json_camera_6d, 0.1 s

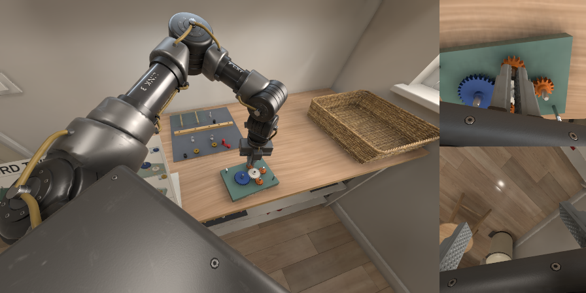R 477 188 260, 0 66 75, 29 -72 63, 110. L 126 66 594, -1 66 75, 100 0 1, 6. Base. Head 33 49. Camera 1391, 0 -66 -75
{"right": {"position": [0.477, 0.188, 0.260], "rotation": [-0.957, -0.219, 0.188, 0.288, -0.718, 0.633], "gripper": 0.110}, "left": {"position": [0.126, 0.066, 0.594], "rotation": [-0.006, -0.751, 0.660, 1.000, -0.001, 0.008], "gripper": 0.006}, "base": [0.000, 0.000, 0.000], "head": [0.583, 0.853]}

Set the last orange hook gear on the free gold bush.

{"right": {"position": [0.477, 0.188, 0.260], "rotation": [-0.957, -0.219, 0.188, 0.288, -0.718, 0.633], "gripper": 0.110}, "left": {"position": [0.126, 0.068, 0.596], "rotation": [-0.007, -0.752, 0.659, 1.000, -0.003, 0.008], "gripper": 0.000}, "base": [0.000, 0.000, 0.000], "head": [0.583, 0.853]}
